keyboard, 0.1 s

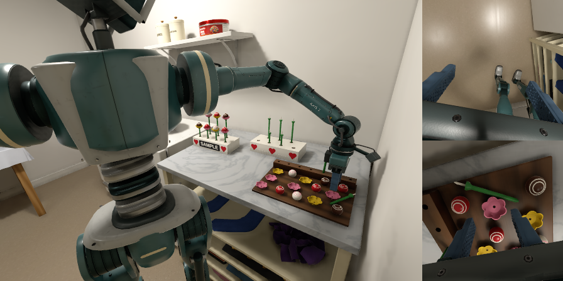R 409 434 582, 0 100 0, -65 0 -76, 56. L -699 239 779, 0 100 0, 92 0 38, 110. Base. Camera 508, -3 38 92, 100 8 0

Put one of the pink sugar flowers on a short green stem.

R> f3
